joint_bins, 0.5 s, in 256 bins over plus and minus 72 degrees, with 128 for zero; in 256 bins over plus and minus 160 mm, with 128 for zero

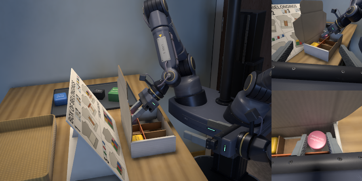R joints -27 33 6 125 -95 61 -44, 461 -142 61, 65 -40 -65, -53 -85 0, 44. L joints 34 40 13 79 51 93 49, 509 221 172, 3 -100 -7, -99 -2 -13, 110. Torso joints 388. Base. Camera 1075 589 586, -61 -69 -40, -74 67 -4

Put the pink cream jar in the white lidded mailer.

128 131 127 129 125 128 132 137 128 128 128 128 128 128 128 255 128 128 128 128
